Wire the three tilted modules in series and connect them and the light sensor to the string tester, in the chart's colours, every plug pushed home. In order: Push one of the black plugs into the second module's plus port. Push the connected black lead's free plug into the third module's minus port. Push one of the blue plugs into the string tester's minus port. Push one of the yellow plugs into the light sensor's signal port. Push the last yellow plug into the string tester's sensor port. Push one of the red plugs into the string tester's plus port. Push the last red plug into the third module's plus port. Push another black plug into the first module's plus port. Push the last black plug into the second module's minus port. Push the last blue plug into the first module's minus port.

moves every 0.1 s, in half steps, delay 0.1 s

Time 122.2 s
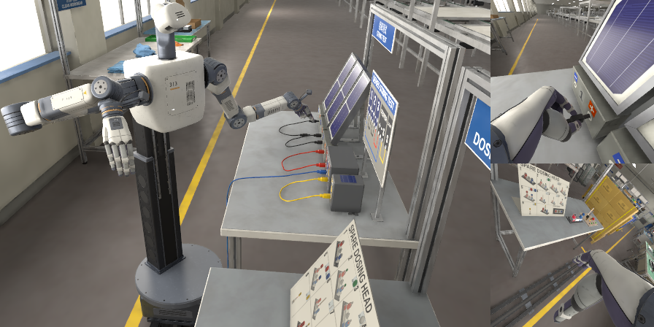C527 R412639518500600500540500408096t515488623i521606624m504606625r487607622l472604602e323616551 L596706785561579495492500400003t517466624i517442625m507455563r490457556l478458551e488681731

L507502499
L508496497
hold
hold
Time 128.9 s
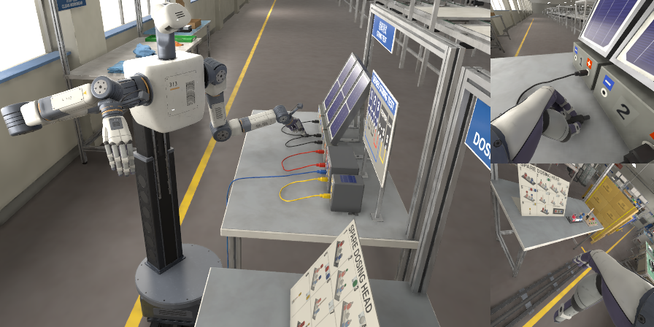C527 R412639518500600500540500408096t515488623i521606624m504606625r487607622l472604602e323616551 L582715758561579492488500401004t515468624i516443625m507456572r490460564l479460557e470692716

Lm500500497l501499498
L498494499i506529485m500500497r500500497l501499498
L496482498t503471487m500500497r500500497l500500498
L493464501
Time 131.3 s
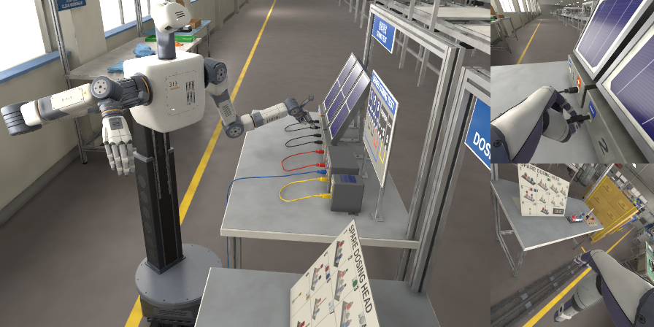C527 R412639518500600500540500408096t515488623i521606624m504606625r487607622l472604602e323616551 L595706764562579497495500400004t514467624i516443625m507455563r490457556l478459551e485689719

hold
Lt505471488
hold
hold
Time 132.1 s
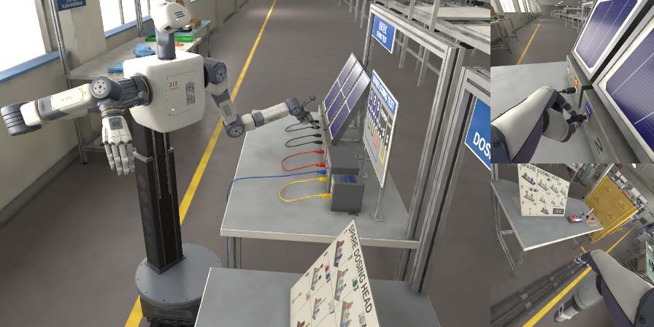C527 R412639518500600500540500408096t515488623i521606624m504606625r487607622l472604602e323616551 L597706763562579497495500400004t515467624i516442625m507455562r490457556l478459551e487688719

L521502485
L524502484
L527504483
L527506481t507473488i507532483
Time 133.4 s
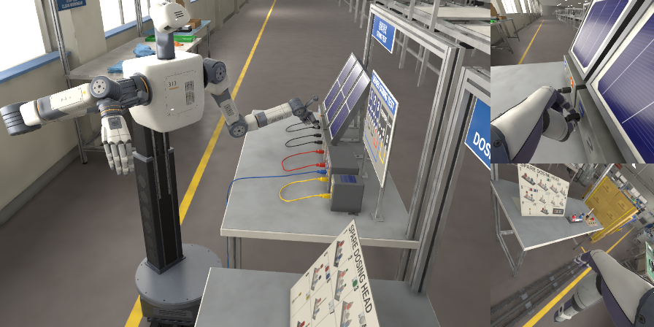C527 R411638518500600500540500408096t515488623i521606624m504606625r487607622l472604602e323616551 L599706761561579498496501400000t511461622i515437626m507455562r490457556l478459551e490688717

L493498506
hold
hold
hold
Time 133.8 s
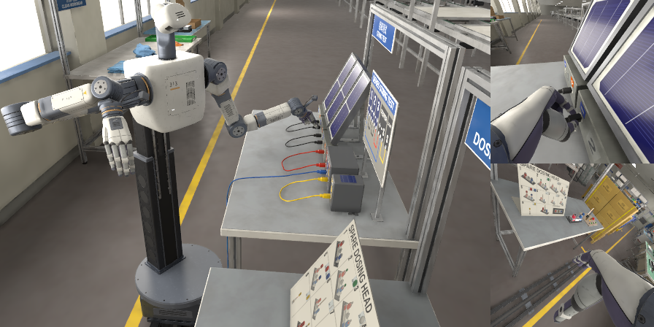C527 R412639518500600500539500408096t515488623i521606624m504606625r487607622l472604602e323616551 L599706762562579497495500400002t512463622i515439626m507455562r490457556l478459551e489688718

L495498502t502486495i503518494
L493498501t500499500i500499500
L492498503t500502500i500497500
L490496502t500503500i499496500
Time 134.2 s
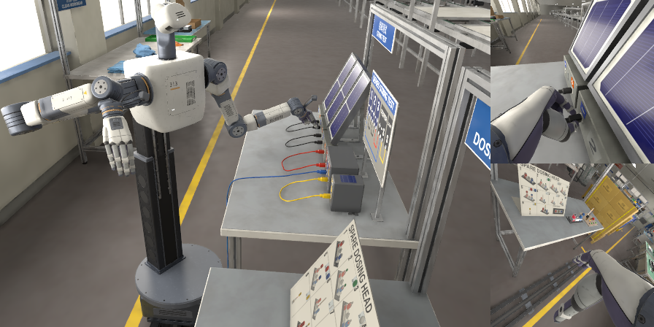C527 R412639518500600500540500408096t515488623i521606624m504606625r487607622l472604602e323616551 L599705762562579497495500400004t512465623i515438626m507455562r490457556l478459551e489688718

L488488502t500510500i499490499m500500502r500501502l500501502
L487478499t502515500i500490499m500503504r500504503l500501504e490500509
L481466488t502511501i500493499m499501505r500501505l500501503e487502505
L474458474i500498500m499500506r500501503l501501505e485504500
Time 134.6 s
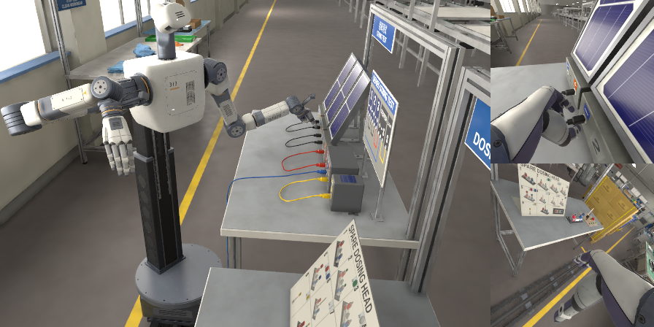C527 R412639518500600500540500408096t515488623i521606624m504606625r487607622l472604602e323616551 L596703762562579497495500400019t513476623i515428625m507456565r490459558l478460554e487688719

L470458448499500502500m500500506r500499505e483510484
L469466424500500504500m500500506r500501505l501501504e483514473
L472476401500502504500t501500500m500501504r500501505l500500502e487516464
L477488390500502506500m500500502r500500502e490518457
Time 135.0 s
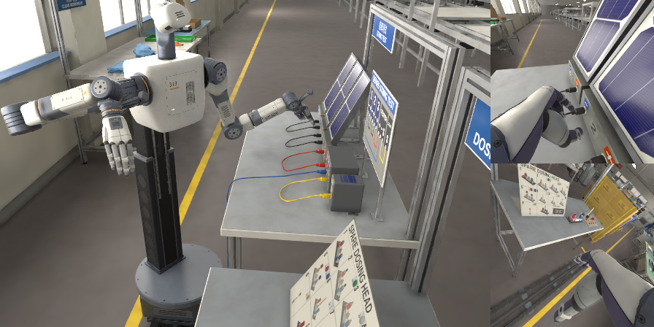C527 R412639518500600500540500408096t515488623i521606624m504606625r487607622l472604602e323616551 L590695751560580497495500400023t514479624i515427626m506457572r490459564l479461559e484690717

L479494385500504506500m500500501r500500501l500500501e494516452
L482498384500504506500e497514451
L482500384500504506500e498512449
L481502386501502509500e500512448
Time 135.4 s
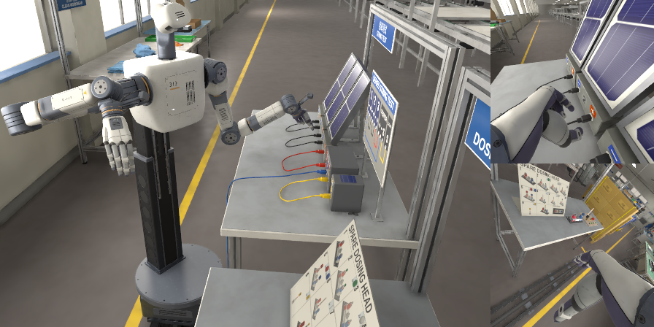C527 R412639518500600500540500408096t515488623i521606624m504606625r487607622l472604602e323616551 L586694729557582496493500400023t515479624i515427626m506457574r490460566l479461560e482693708

L481500386501502509500e504508454
L481500386500502506500e507502477
L481500386500504506500e510502481
L481502386500504506500e513502464
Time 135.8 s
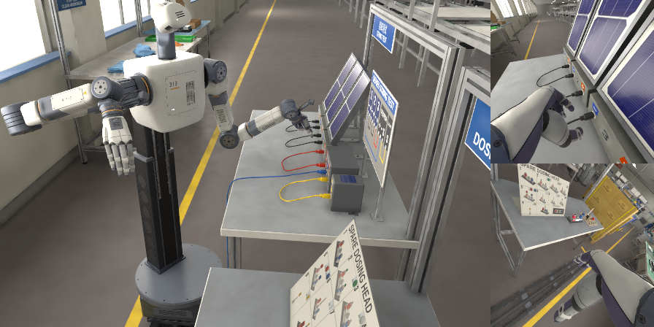C527 R412639517500600500540500408096t515488623i521606624m504606625r487607622l472604602e323616551 L581694706553584496492500400023t515479624i515427626m506457574r490460566l479461560e482695700

L481502386499504508500e513504445
L481500386501502507500e513500438
L482500384501502507500e512498436
L481500386500502506500e510496430
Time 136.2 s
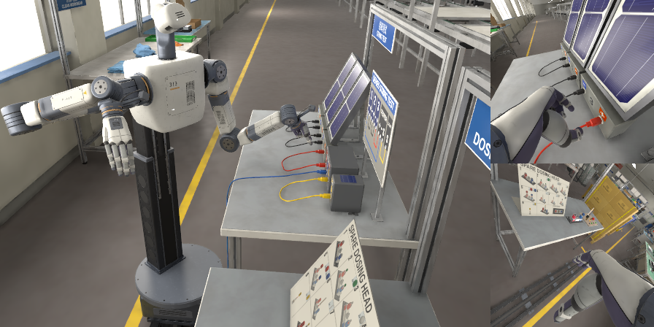C527 R412639518500600500540500408096t515488623i521606624m504606625r487607622l472604602e323616551 L577694684549587496490501400023t515479624i515427626m506457574r490460566l479461560e485695691

L481500386499504508500e504496419
L479502385501504509500
L481500386
L481502386500502506500
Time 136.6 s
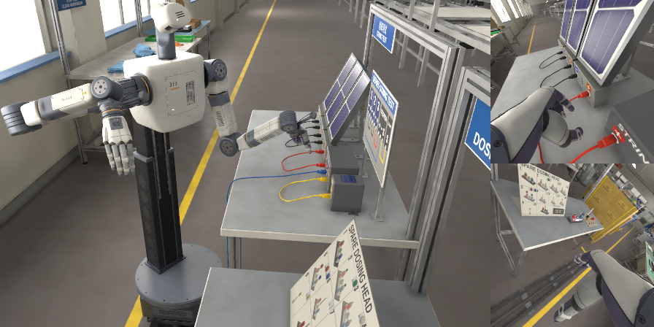C527 R412639518500600500540500408096t515488623i521606624m504606625r487607622l472604602e323616551 L573694661545589495488500401023t515479624i515427626m506457574r490460566l479461560e486694676

L481506390500502506500e511484444
L482514399501504507500e517484459
L486522420501504507500e515488474
L491528440e507492479
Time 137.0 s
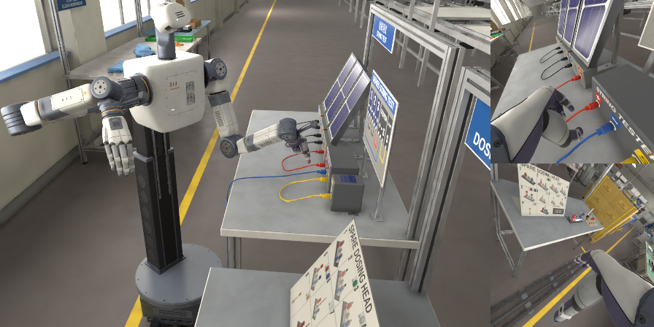C527 R412639518500600500540500408096t515488623i521606624m504606625r487607622l472604602e323616551 L569696641541591495487501401023t515479624i515427626m506457574r490460566l479461560e488691664

L495530465e503496493
L496528483499500502500e502500505
L499518497
L500508500
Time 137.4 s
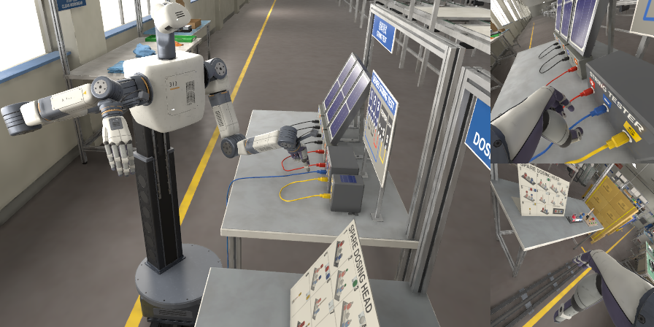C527 R412639518500600500540500408096t515488623i521606624m504606625r487607622l472604602e323616551 L568701634539592495486501401023t515479624i515427626m506457574r490460566l479461560e489690662

hold
hold
L500512500t500496500i500506500
L500526500
L500540500i500506500e496506516
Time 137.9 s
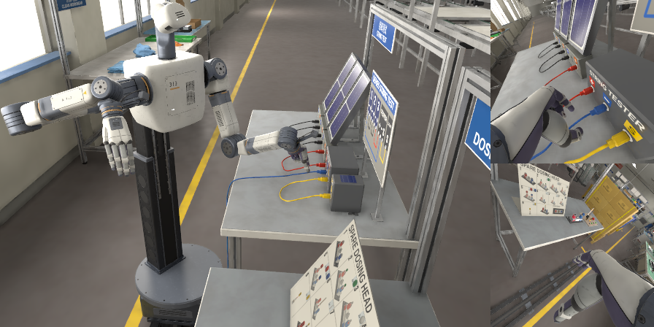C527 R412639518500600500540500408096t515488623i521606624m504606625r487607622l472604602e323616551 L568702634539592495486500401022t515479624i515428626m506457574r490460566l479461560e489690662

L501542498t500497501i500506500e499506519
L500538500500502500500t500497501i501506500
L500530500t500496500i501506500
L500520500t500494500i501506500
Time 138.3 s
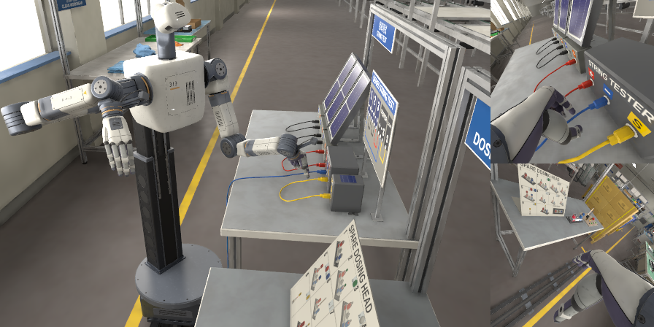C527 R412639518500600500540500408096t515488623i521606624m504606625r487607622l472604602e323616551 L568710634539592495486500401013t515474625i515436626m506457574r490460566l479461560e488691665

L500512500t500494500i500506500
Lt500495500i500506500
Lt500494500i501506500
Lt500494500i501506500
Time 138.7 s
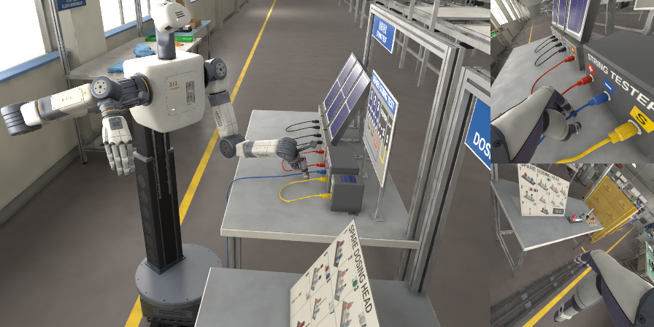C527 R412639518500600500540500408096t515488623i521606624m504606625r487607622l472604602e323616551 L568713634539592494485500401003t515468625i516443626m506457574r490460566l479461560e487692666

Lt500494499i501505499
Lt500494499
Lt500495500
hold
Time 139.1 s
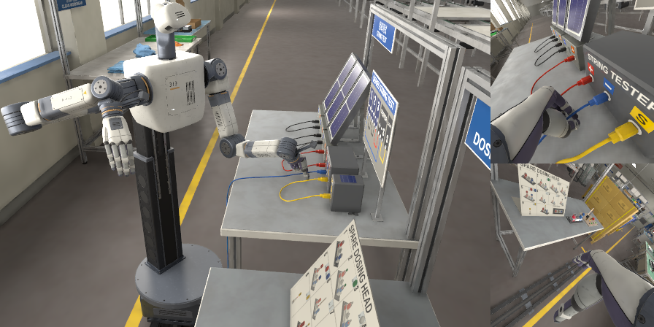C527 R412639518500600500540500408096t515488623i521606624m504606625r487607622l472604602e323616551 L568713634539592494485500401000t515462624i517448625m506457574r490460566l479461560e487692666

Lt500499499
Lt500496498i500506498m500500498r500500498l500500498
Lt500496498i501506498m500500497r500500497
Lm500500497l501500497
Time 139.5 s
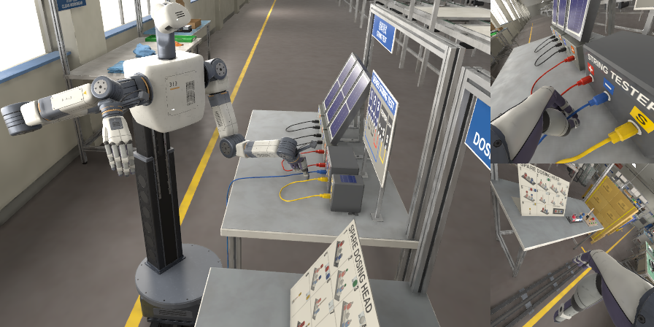C527 R412639518500600500540500408096t515488623i521606624m504606625r487607622l472604602e323616551 L568713634539592494485500401000t515460624i517448625m506457573r490460565l479461559e487692666

L500498500m500500497r500500497l501500497
L499492502r500499498
L501488503m500500498l500499498
L500488504t501491497i501510497r499499499
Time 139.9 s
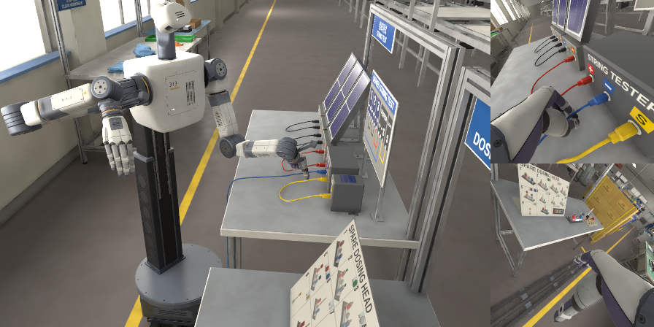C527 R412639518500600500540500408096t515488623i521606624m504606625r487607622l472604602e323616551 L568713634539592494485500401000t515460624i517449625m506457570r490460562l479461556e487692666

L500488504t501485495i502515494m500500497r499499498l500499498
L500488504m500500497r500500497l500499498
L501488503t501485495i500515494m500500497r500499497
L501488503500502500500t501485495i495510495m500500497r500499497l500499498
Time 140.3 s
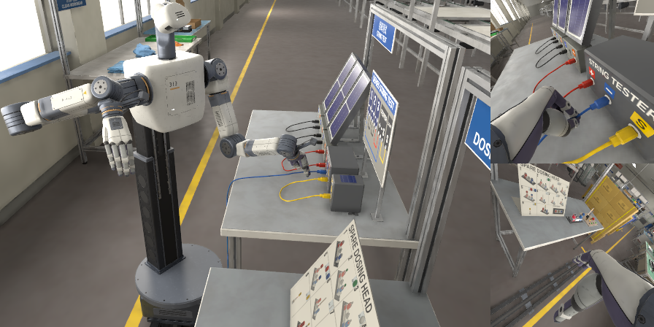C527 R412639518500600500540500408096t515488623i521606624m504606625r487607622l472604602e323616551 L568710635539592494485500401000t515459624i524454624m506456567r490459560l479459554e487692666

L499486502t502484495m500499498l500499498
L499486502i497511495m500499498r500499498
L501486503
L500488504502502501500i499515493m500499499
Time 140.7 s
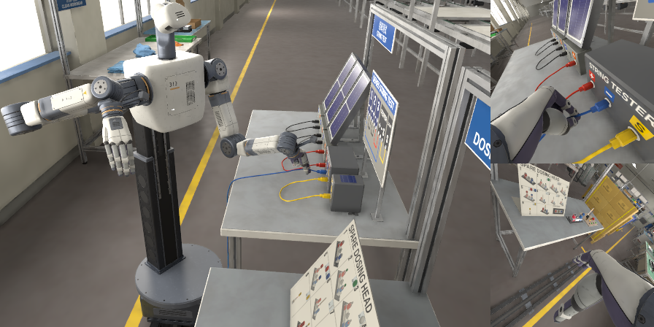C527 R412639518500600500540500408096t515488623i521606624m504606625r487607622l472604602e323616551 L568708635539592494484500401000t513456624i521451625m506456564r490458557l478458551e488692666

L500488506503504499500
L497488507503504499500
L497486507503504499500
L497486507503504499500
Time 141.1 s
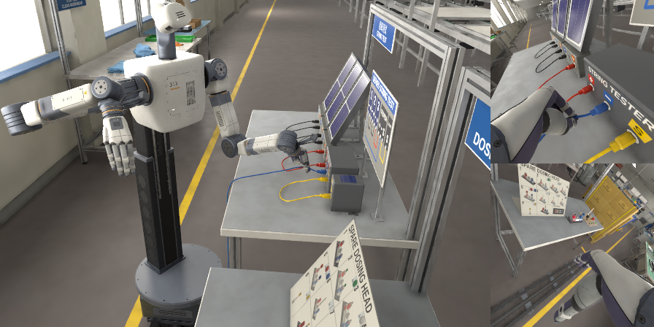C527 R412639518500600500540500408096t515488623i521606624m504606625r487607622l472604602e323616551 L569706636539592494483501402000t510457624i517451625m506455563r490457556l478458551e489692667

L496502498500498500500
hold
hold
hold
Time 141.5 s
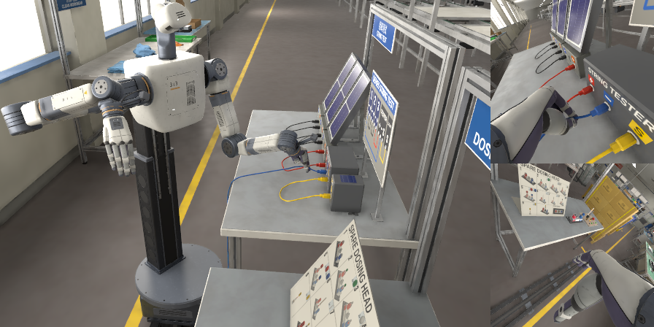C527 R412639518500600500540500408096t515488623i521606624m504606625r487607622l472604602e323616551 L569706636539592495483502402000t510457624i517452625m506455563r490457556l478458551e489691667

hold
hold
hold
hold
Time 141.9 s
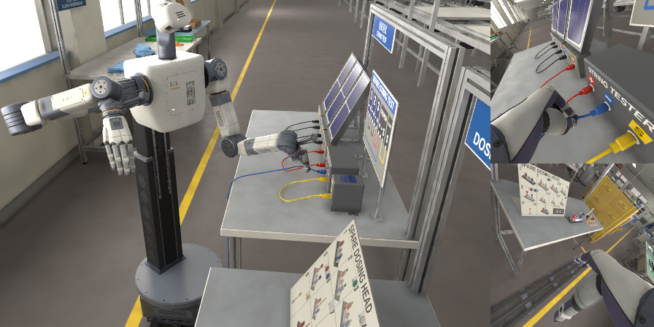C527 R412639518500600500540500408096t515488623i521606624m504606625r487607622l472604602e323616551 L569706636539592495483502401000t510457624i517452625m506455563r490457556l478458551e489691667

hold
hold
L496498498
L494506498t506488496i502512495m500500501r500500501
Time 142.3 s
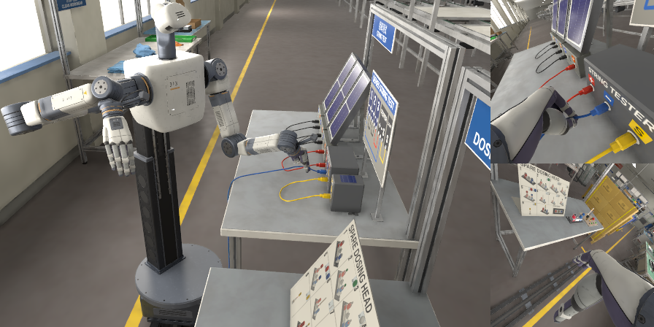C527 R412639518500600500540500408096t515488623i521606624m504606625r487607622l472604602e323616551 L569706636539592495483502401000t510457624i517452625m506455563r490457556l478458551e489691667

L491512496503500499500t506495498i501504498m500501505r500501504l501502503
L489516495511498500500t505503500i499495500m500501508r500502508l500501505
L488516493520496500500t505505501i499492501m500500507l501502507
L488516493527494498500t506504501m500500506
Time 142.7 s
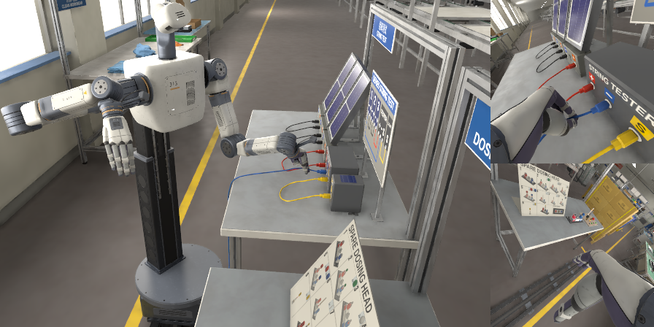C527 R412639518500600500540500408096t515488623i521606624m504606625r487607622l472604602e323616551 L568708636539592498483505402000t510459624i517451625m506456567r490459560l479460554e488692666

L487516495531494498500t505503501m500501504r500501503l501501503e499494478
L487514495531492498500t502501500i500499500r500500502e490494467
L484512496531494498500t500500499l500500501e482494464
L484510497527494498500t499499500r500500501e482494471
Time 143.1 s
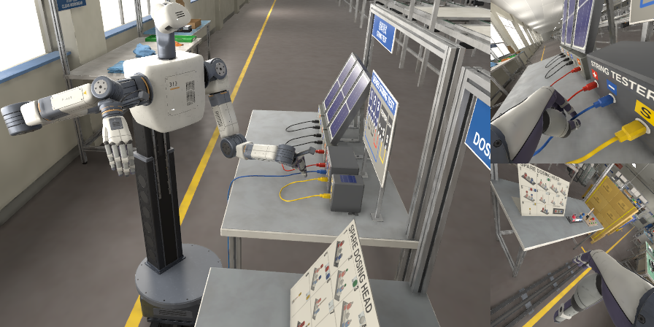C527 R412639518500600500540500408096t515488623i521606624m504606625r487607622l472604602e323616551 L565711635540590517488524404000t516463625i516444626m506457574r490460565l479461559e488690662

L485506500520496498500e483496480
L491504501t499500500
hold
hold
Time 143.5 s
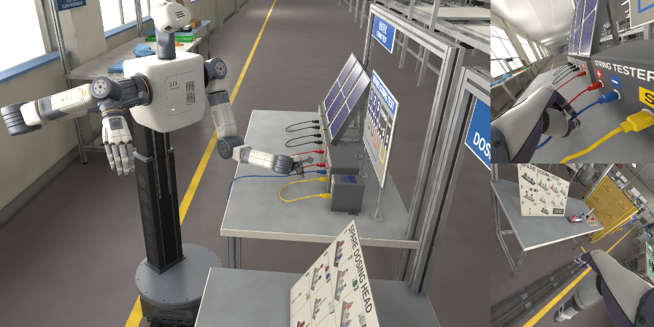C527 R412639518500600500540500408096t515488623i521606624m504606625r487607622l472604602e323616551 L562712636540586531491537408000t515462625i516444625m506457574r490460566l479461559e484690657

hold
hold
hold
hold
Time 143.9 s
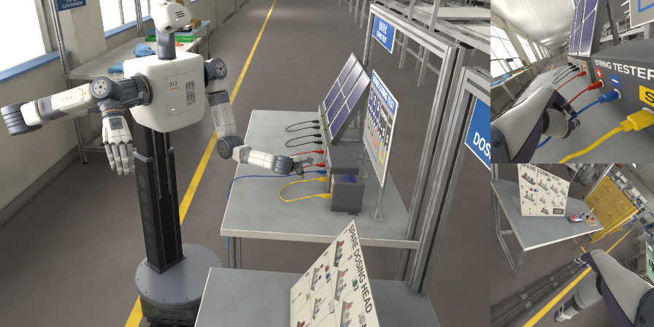C527 R412639518500600500540500408096t515488623i521606624m504606625r487607622l472604602e323616551 L562712636540586531491537408000t515462624i516444625m506457574r490460566l479461559e484690657

hold
hold
hold
hold
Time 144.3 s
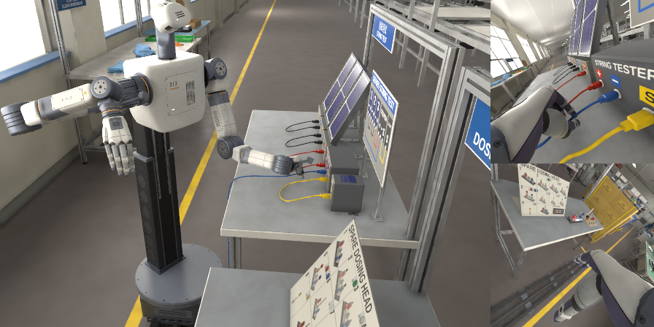C527 R412639518500600500540500408096t515488623i521606624m504606625r487607622l472604602e323616551 L562712636540586531491537408000t515462624i516444625m506457574r490460566l479461559e484690657

hold
L498498504502502501500
L496496509503504499500
L493496510503506499500
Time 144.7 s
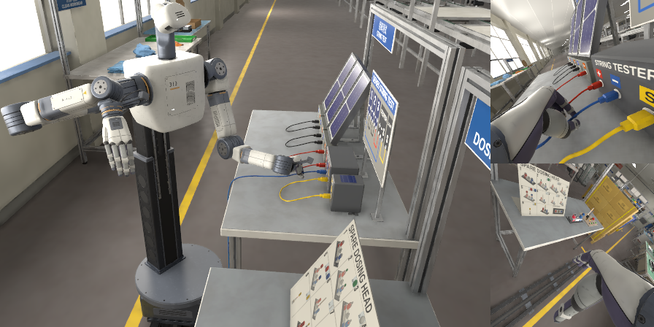C527 R412639518500600500540500408096t515488623i521606624m504606625r487607622l472604602e323616551 L562712636540586531491538408000t515462624i516444625m506457574r490460566l479461559e484690658

L493496510500506500500
L493494510500506500500e497508523
L493494510500506500500
L495494513503506499500
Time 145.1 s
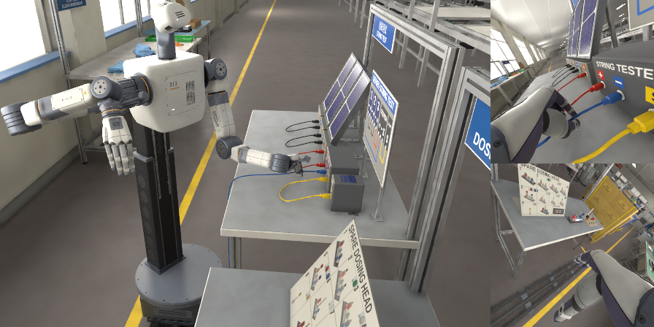C527 R412639518500600500540500408096t515488623i521606624m504606625r487607622l472604602e323616551 L561711638542586530487538409000t515462624i516444625m506457574r490460566l479461559e483691661

L495494511502506501500
L495496511502506501500
L495496511500506500500
L497494512500506500500
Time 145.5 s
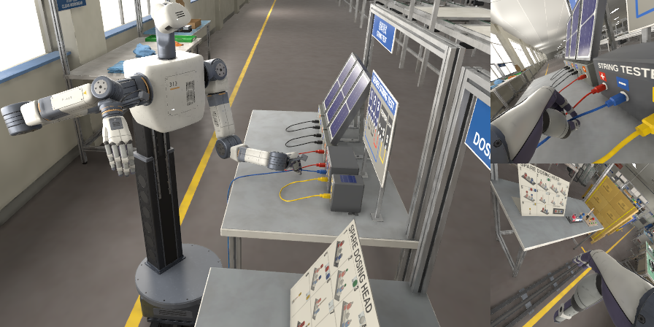C527 R412639518500600500540500408096t515488623i521606624m504606625r487607622l472604602e323616551 L560710640543585529483539410000t515463624i516444625m506457574r490460566l479461559e482693665

L497494512502508501500t500499500
L497494512502508501500
L497494512502508501500
L497494512502506501500
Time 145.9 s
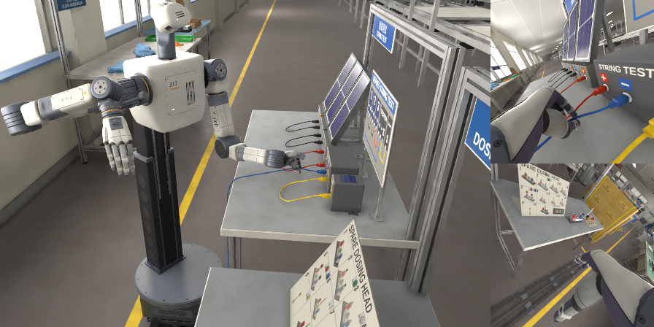C527 R412639518500600500540500408096t515488623i521606624m504606625r487607622l472604602e323616551 L560709642544585528479540411000t515463624i516444625m506457574r490460566l479461559e481694669

L497494512502506501500
L497494512500506500500
L497494512500508500500
L497494512503508499500
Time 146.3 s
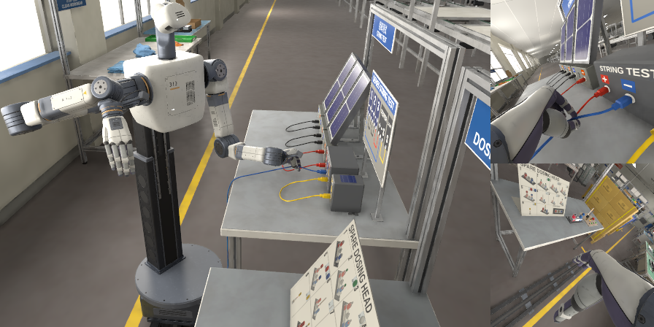C527 R412639518500600500540500408096t515488623i521606624m504606625r487607622l472604602e323616551 L559708644545585526474541412000t515463625i516444625m506457574r490460566l479461559e480695672

L499494513503506499500
L499496513502506501500
L499496513500506500500t499498499
L499494513500506500500
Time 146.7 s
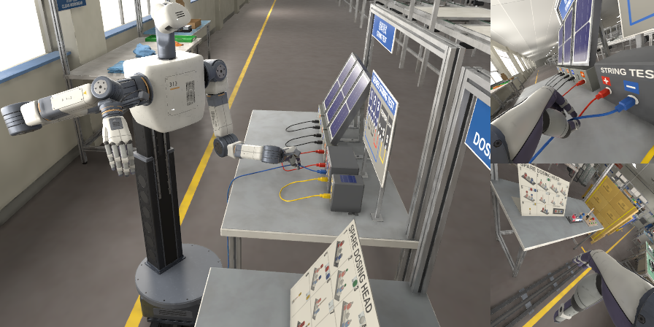C527 R412639518500600500540500408096t515488623i521606624m504606625r487607622l472604602e323616551 L559707647546585525470542414000t516463625i516444625m506457574r490460566l479461559e479696676

L499494513500506500500
L499494513502506501500
L499496513502506501500
L499494513t498498500
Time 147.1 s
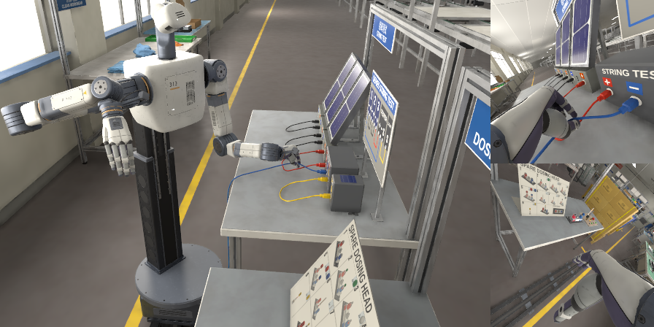C527 R412639518500600500540500408096t515488623i521606624m504606625r487607622l472604602e323616551 L559706649547585524467542416000t516462624i516444625m506457574r490460566l479461559e478696679

L496496514500506500500
L496494514500506500500
L496494514502506501500
L499494513502506501500
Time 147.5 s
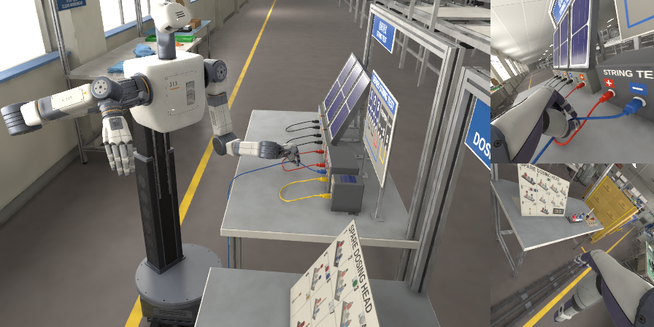C527 R412639517500600500540500408096t515488623i521606624m504606625r487607622l472604602e323616551 L559705651548585522463542417000t515463625i516444625m506457574r490460566l479461559e477696683

L499496513502506501500
L498496514501506498500
L498494514501506498500
L498494514500506500500
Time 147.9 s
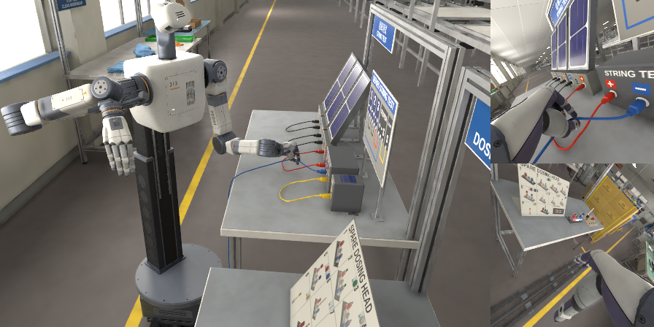C527 R412639517500600500540500408096t515488623i521606624m504606625r487607622l472604602e323616551 L559704653548585522460543419000t515463625i516444625m506457574r490460566l479461559e477697686

L498494514502506501500
L500494515502506501500t498497499
L500494515500506500500
L500494515500506500500
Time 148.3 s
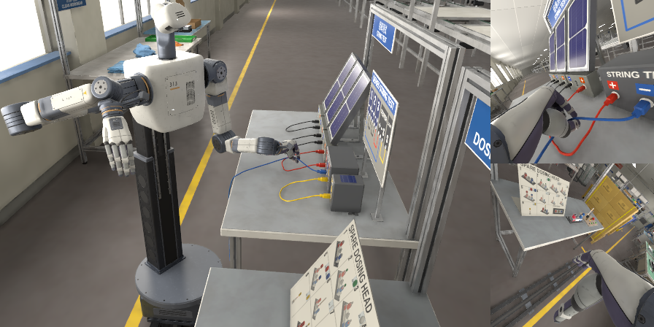C527 R412639517500600500540500408096t515488623i521606624m504606625r487607622l472604602e323616551 L559703656549585520457544421000t515463625i516444625m506457574r490460566l479461559e476697690

L498494514500506500500
L499496513502506501500t498498499e506498526
L499496508
hold
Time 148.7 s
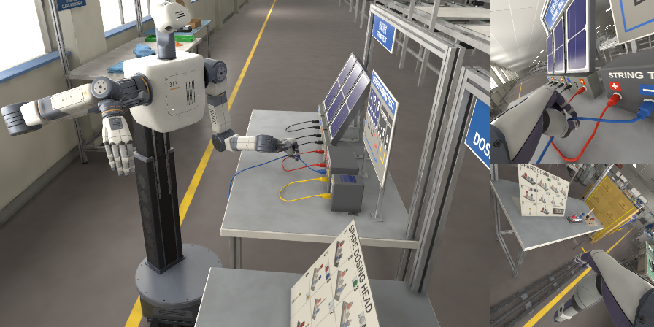C527 R412639518500600500540500408096t515488623i521606624m504606625r487607622l472604602e323616551 L559702658550585519453544423000t514462624i516444625m506457574r490460566l479461559e476696694

L499500502
hold
Lt500499499
hold
